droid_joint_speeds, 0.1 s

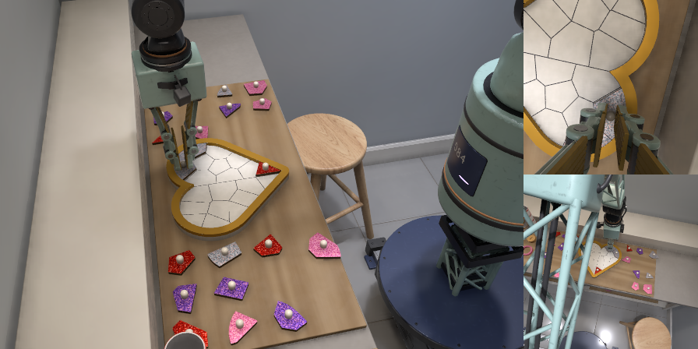R joints 5 42 109 0 30 -100, 765 -71 56, 0 0 -100, 100 7 0, 12. Torso joints 78. Base. Camera 772 752 783, -15 -70 -70, -98 22 -1

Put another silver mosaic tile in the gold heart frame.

[0.00, 0.01, -0.01, 0.03, 0.02, -0.03, 0.86, 0.000, 0.000, 0.000, 0.00]
